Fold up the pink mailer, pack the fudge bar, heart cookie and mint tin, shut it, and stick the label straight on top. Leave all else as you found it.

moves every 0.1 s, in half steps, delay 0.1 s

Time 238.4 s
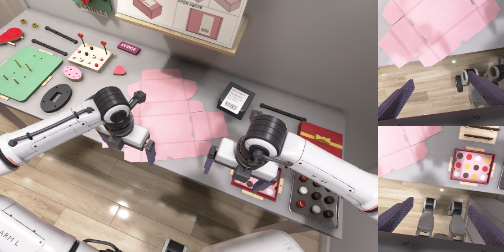C560 R541653294500600500593500463128e605597256 L468666318500600500593500463128e407604274

hold
R500496500 L500496500
R500486500e500486500 L500486500e500486500
R500472500e500470500 L500472500e500470500
R500460500e500460500 L500460500e500460500
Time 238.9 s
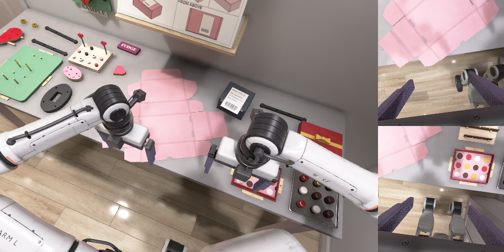C560 R541650294500600500593500463128e605596256 L468664318500600500593500463128e407603274

R500450500e498456500 L500450500e502456500
R500448500e498454498 L500448500e502454498
R500458500e500458500 L500458500e500458500
R500460500e500460500 L500460500e500458500
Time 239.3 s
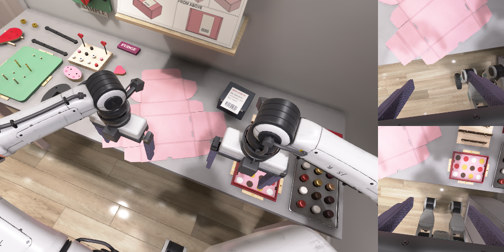C560 R541640294500600500593500463128e605586256 L468654318500600500593500463128e408593274

R500460500e500460500 L500460500e500458500
R500460500e500460500 L500458500e500460500
R500462500e500460500 L500462500e500462500
R500462500e500462500 L500464500e500462500
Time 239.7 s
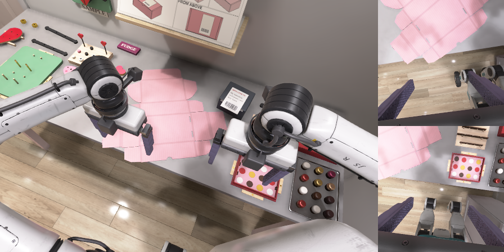C560 R541631294500600500593500463128e605577256 L468645318500600500593500463128e408584274

R500462500e500462500 L500464500e500462500
R500462500e500462500 L500462500e500462500
R500462500e500462500 L500462500e500462500
R500468500e502464502 L500468500e498464502
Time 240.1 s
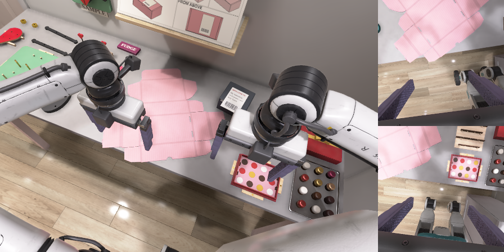C560 R541623294500600500593500463128e605569256 L468636318500600500593500463128e408576274

R500482500e504472503 L500480500e498472502
hold
hold
R500498500 L500500500
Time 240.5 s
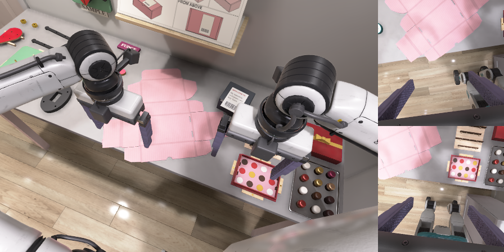C560 R541620294500600500593500463128e605563256 L468633318500600500593500463128e407570274

hold
hold
R536522501508492501460 L500498500500500500460
R570544503516486500460 L500500500500500500460
